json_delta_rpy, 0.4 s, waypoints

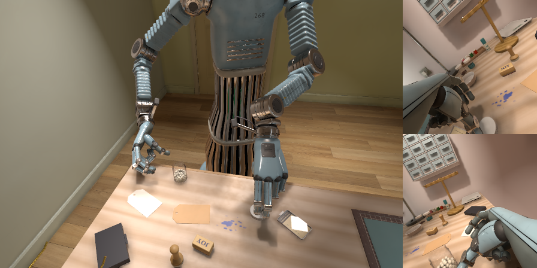R 417 -384 60, 49 72 -49, 82 -58 -4, 72, tips 16 45 128, 26 133 127, 6 133 127, -9 63 72, -20 61 63. L 634 -105 77, 0 0 -100, -97 25 0, 70, tips 16 -46 128, 26 -132 127, 6 -133 127, -9 -63 72, -21 -60 63. Camera 1007 -287 591, -80 8 -60, 13 99 -5

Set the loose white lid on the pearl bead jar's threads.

{"right": {"position": {"x": 22.2, "y": 39.6, "z": -18.0}, "rotation": {"roll": 0.4, "pitch": 0.4, "yaw": 0.0}, "grip": 0.56, "thumb": {"thumb_x": 0.1, "thumb_y": 6.2, "thumb_z": 0.0}, "index": {"index_x": 0.0, "index_y": -4.5, "index_z": 0.0}, "middle": {"middle_x": 0.0, "middle_y": -4.5, "middle_z": 0.0}, "ring": {"ring_x": -0.2, "ring_y": 0.0, "ring_z": -0.2}, "little": {"little_x": 0.7, "little_y": 0.0, "little_z": 0.0}}, "left": {"position": {"x": -0.8, "y": 1.8, "z": -39.8}, "rotation": {"roll": -0.1, "pitch": 0.1, "yaw": 0.0}, "grip": 0.51, "thumb": {"thumb_x": 0.1, "thumb_y": -8.9, "thumb_z": 0.1}, "index": {"index_x": 0.0, "index_y": 6.9, "index_z": 0.0}, "middle": {"middle_x": 0.0, "middle_y": 6.8, "middle_z": 0.0}, "ring": {"ring_x": -0.3, "ring_y": 0.6, "ring_z": -1.2}, "little": {"little_x": 1.0, "little_y": 0.0, "little_z": -1.2}}}
